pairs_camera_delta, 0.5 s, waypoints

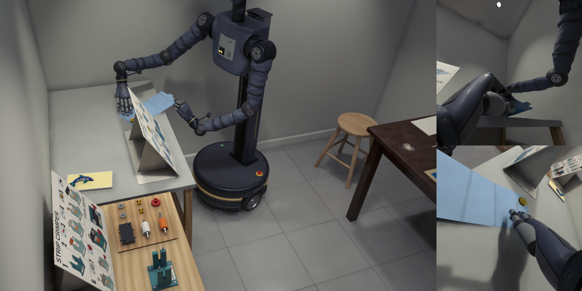R -524 -229 2297, -8 73 68, 27 67 -69, 31, tips 55 104 74, 27 143 97, 5 156 99, -17 145 97, -40 123 85. L -246 -256 2303, -70 -49 51, 16 59 79, 0, tips 15 -40 124, 17 -51 126, 6 -45 63, -10 -43 56, -22 -42 51. Base. Camera 1257, 5 -79 -62

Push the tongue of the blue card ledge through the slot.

R: position x=+0 y=+3 z=+4 rotation rx=+1.9 ry=+0.2 rz=+0.4 grip=-15 index index_x=+0 index_y=+0 index_z=+0 middle middle_x=-3 middle_y=-10 middle_z=+11 ring ring_x=+0 ring_y=-1 ring_z=+1 little little_x=+0 little_y=+0 little_z=+0 | L: position x=-5 y=-25 z=-31 rotation rx=+15.5 ry=+8.9 rz=-11.9 thumb thumb_x=+2 thumb_y=-10 thumb_z=-3 index index_x=+1 index_y=+10 index_z=-4 middle middle_x=+0 middle_y=+0 middle_z=+0 ring ring_x=+0 ring_y=+1 ring_z=+0 little little_x=+0 little_y=+0 little_z=+0 | base forward=+0 left=+0 turn_left=+0.0
